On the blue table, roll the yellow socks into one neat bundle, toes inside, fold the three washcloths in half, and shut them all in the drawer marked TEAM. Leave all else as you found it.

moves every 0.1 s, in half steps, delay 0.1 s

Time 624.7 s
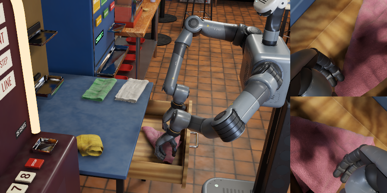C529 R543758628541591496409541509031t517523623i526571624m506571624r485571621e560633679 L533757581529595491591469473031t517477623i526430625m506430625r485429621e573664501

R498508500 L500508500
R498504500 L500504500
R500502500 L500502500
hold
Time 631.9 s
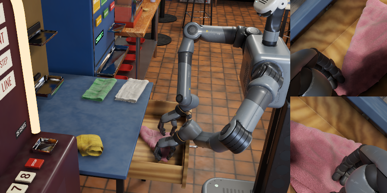C529 R534764632501600500400501509018t517528624i525562625m506563624r486564621e559639675 L528762585496600501596505474019t517472623i525436625m506437625r486436621e580675500

R496502501t500505500i499494500m500495500r500495500 L496506499t500496500i500505500m500505500r500505500
R494502499t500505500i499494500r500495500 L496506499t500496500i500505500m500505500r500505500
R494502499t500505500i499494500m500496501r500495500 L496506499t500496500i499505500m500505500r500505500
R494502501t500505499i499493499m500496500r500495500 L496506499t500496500i499505500m500505500r500506500
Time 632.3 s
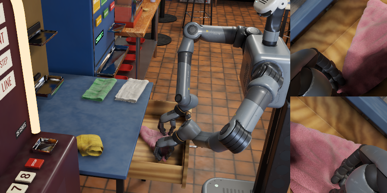C529 R533764632502600500400502509007t517533624i524555625m506558624r486558621e559639675 L527762585495600501596505474009t517468624i525441625m506443625r486442621e580676501

R494502501t500505500i499493499m500495500r500495500 L496506499t500496500i499506500m500505500r500506500
R494502501t500505500i499494499m500495500r500495500 L496506499t500495500i499506500m500505500r501506500
Rt500506500m500495500r500495500 Lt500495500i499506500m500505500r501506500
R498500500t500502499m500495500r500495500 Lt500494500i499507499m500506500r500505500
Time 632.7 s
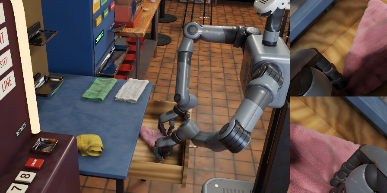C529 R533764632502600500400502509003t517533625i524552625m506554625r487553621e559639675 L526762586496600502596505474002t517465624i524446625m506447625r487448621e580676501

Ri500497499m500494500r500496500 L501506496t500496499i500505499m500502499
Rt501512497i499494498m500498499 L501504496t502483494i499511496m500506497
R500500500t502526492i499487495m500496497 Lt504470488i498518493m500510495
Rt504537484i498481491m500493494r500499500 L500504498t505462482i498523489m500512494
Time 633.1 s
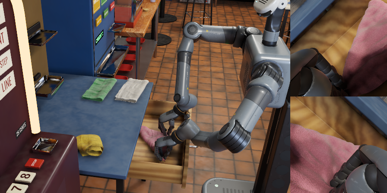C529 R532764632502600500400502509001t517533625i524551625m506550625r487548621e559639675 L526762585496600501596504474001t516465624i524448625m506449625r487452621e580675501

Rt505539482i498478490m500491495 L500504500t505462482
hold
Rm500490495
Rt506538482i498478489
hold
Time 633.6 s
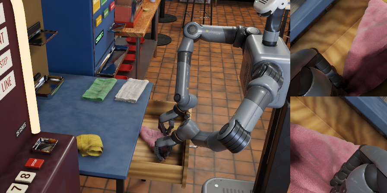C529 R532764632502600500400502509000t515536624i524551625m506551625r487547621e559639675 L526762585496600501597504474000t516464624i524448625m506449625r487452621e580675501

R500496500 L500500500
R500492500 L500496500
R500488500 L500490500500500498500
R500484502 L500486500500498498500
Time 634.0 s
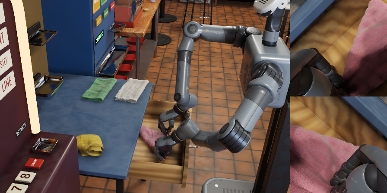C529 R532763632502600500400502509000t515537624i524552625m506552625r487547621e559638675 L526761585496600501597504474000t516464624i524448625m506449625r487452621e579675501

R500480502 L502482500499498496500
R502478500500500498500 L502478500499498496500
R502478498 L500478500499498496500
R502478500 L500480500
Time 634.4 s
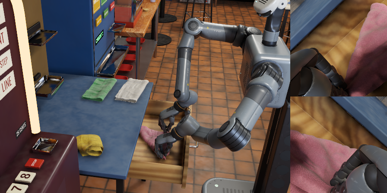C529 R533758632502600500400502509000t515537624i524552625m506552625r487547621e559635676 L526757585499600501597501475000t516464624i524448625m506449625r487452621e579673500

R502480500500500498500 L500480502500498498500
R502482500 L500482502499498496500
R500486500 L500486500
R500490500 L500490500498498498500
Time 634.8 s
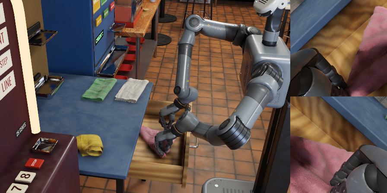C529 R533754632503600500400503509000t515537624i524552625m506552625r487547621e560630677 L527753585501600500597499476000t516464624i524448625m506449625r487452621e578671499

hold
L500498500500500500500
R500500500
hold
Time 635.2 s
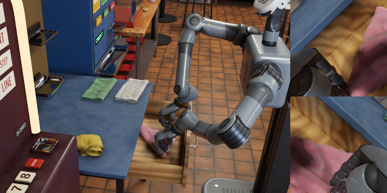C529 R533753632503600500400503509000t515537624i524552625m506552625r487547621e560629677 L527752585502600500597498477000t516464624i524448625m506449625r487452621e578670499

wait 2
R500494502 L500494502e494492501
R500486502 L500486502
R501476504 L501476504
R501468504 L501468506
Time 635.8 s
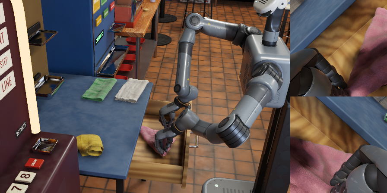C529 R533751633503600500400503509000t515537624i524552625m506552625r487547621e561627678 L527750585502600500597498477000t516464624i524448625m506449625r487452621e577668499

R503464506 L501464508
R501460508 L502462510500500498500
R502460510e513460506 L502462510
R502462510 L502460510
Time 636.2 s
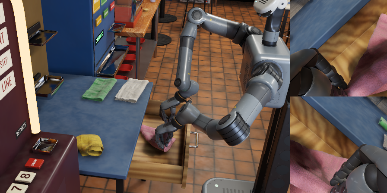C529 R533744634503600500400503509000t515537624i524552625m506552625r487547621e563621679 L527744587502600500597498477000t516464624i524448625m506449625r487452621e576665499

R502462510 L502460512
R502462512 L502462512500500498500
R503464516500500498500 L502464514
R503464516 L501464516
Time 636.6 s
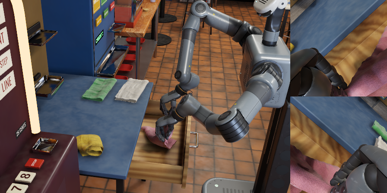C529 R533736636503600499400503509000t515537624i524552625m506552625r487547621e566613682 L528735589503600499597497477000t516464624i524448625m506449625r487452621e575662498

R503464516 L501464518e485486508
R503464518 L503464520500498498500e483484509
R503466522502500498500 L503464522
R504466524 L504464524
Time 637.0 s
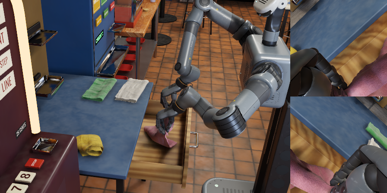C529 R534728640504600499400504509000t515537624i524552625m506552625r487547621e571606686 L528727593504600499597496477000t516464624i524448625m506449625r487452621e572659500

R503466522 L504466524
R503466522e531478531 L502466524
R503466522500500498500e534488547 L504464524500500498500
R503466522e535496553 L503464522
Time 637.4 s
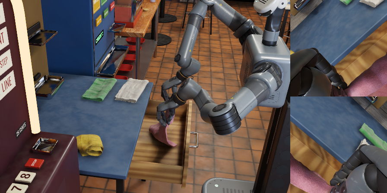C529 R535720645505600500401505509000t515537624i524552625m506552625r487547621e579600694 L529719598505600499597495477000t516464624i524448625m506449625r487452621e568658504

R503464522e537498553 L503464522
R505466521500500498500e539502553 L503466522
R505466521e541506552 L503466522
R503466522e540508550 L503466522500500498500
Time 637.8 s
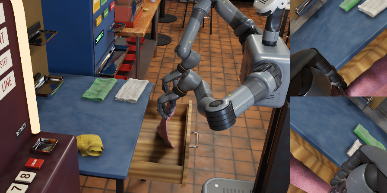C529 R536713649506600499401506509000t515537624i524552625m506552625r487547621e585600702 L530712602505600498597494477000t516464624i524448625m506449625r487452621e565656506

R503470522500500498500e539510544 L503468522
R503474520e534506533 L503472520
R504478514e526504524 L504478514
R503484508e519506519 L501484508502500498500
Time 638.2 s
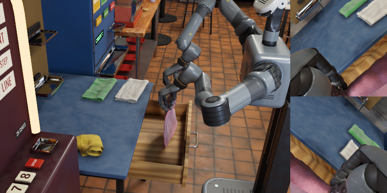C529 R537707653507600499401507509000t515537624i524552625m506552625r487547621e593601712 L531706607506600498597494477000t516464624i524448625m506449625r487452621e562655510

R501492504 L501492504
L500498502500500500500
R500500500
hold
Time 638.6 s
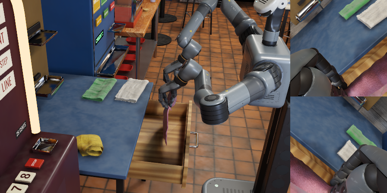C529 R537704655507600499401507509000t515537624i524552625m506552625r487547621e596602714 L531703608507600499597493477000t516464624i524448625m506449625r487452621e561654510

hold
hold
hold
hold
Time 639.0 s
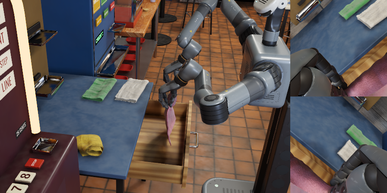C529 R537704655507600499401507509000t515537624i524552625m506552625r487547621e596602714 L531704608507600498597493477000t516464624i524448625m506449625r487452621e561654511

hold
hold
hold
hold
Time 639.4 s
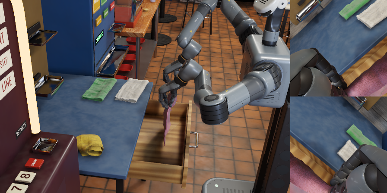C529 R537704655507600499401507509000t515537624i524552625m506552625r487547621e596602714 L531704608507600498597493477000t516464624i524448625m506449625r487452621e561654511

hold
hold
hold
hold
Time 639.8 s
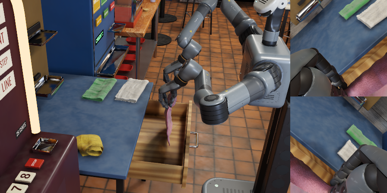C529 R537704655507600499401507509000t515537624i524552625m506552625r487547621e596602714 L531704608507600498597493477000t516464624i524448625m506449625r487452621e561654511

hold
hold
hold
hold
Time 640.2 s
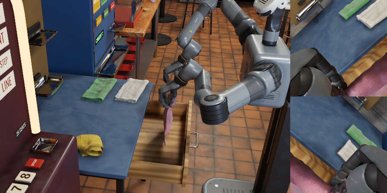C529 R537704655507600499401507509000t515537624i524552625m506552625r487547621e596602714 L531704608507600498597493477000t516464624i524448625m506449625r487452621e561654511

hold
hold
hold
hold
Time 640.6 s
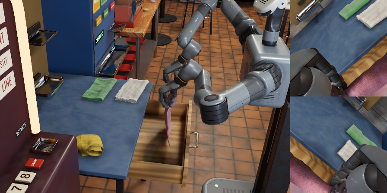C529 R537704655507600499401507509000t515537624i524552625m506552625r487547621e596602714 L531704608507600498597493477000t516464624i524448625m506449625r487452621e561654511

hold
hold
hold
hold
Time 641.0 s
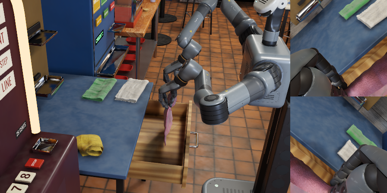C529 R537704655507600499401507509000t515537624i524552625m506552625r487547621e596602714 L531704608507600498597493477000t516464624i524448625m506449625r487452621e561654511

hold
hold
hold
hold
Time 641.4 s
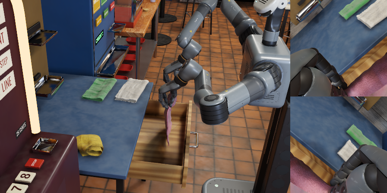C529 R537704655507600499401507509000t515537624i524552625m506552625r487547621e596602714 L531704608507600498597493477000t516464624i524448625m506449625r487452621e561654511

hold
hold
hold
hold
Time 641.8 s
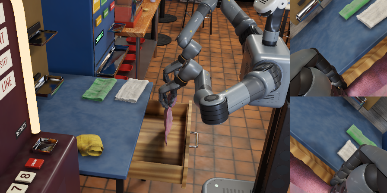C529 R537704655507600499401507509000t515537624i524552625m506552625r487547621e596602714 L531704608507600498597493477000t516464624i524448625m506449625r487452621e561654511

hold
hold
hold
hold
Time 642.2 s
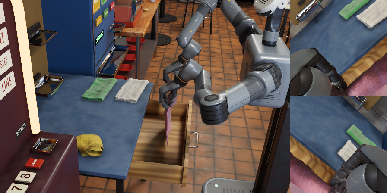C529 R537704655507600499401507509000t515537624i524552625m506552625r487547621e596602714 L531704608507600498597493477000t516464624i524448625m506449625r487452621e561654511

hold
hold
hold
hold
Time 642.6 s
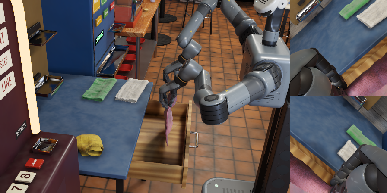C529 R537704655507600499401507509000t515537624i524552625m506552625r487547621e596602714 L531704608507600498597493477000t516464624i524448625m506449625r487452621e561654511

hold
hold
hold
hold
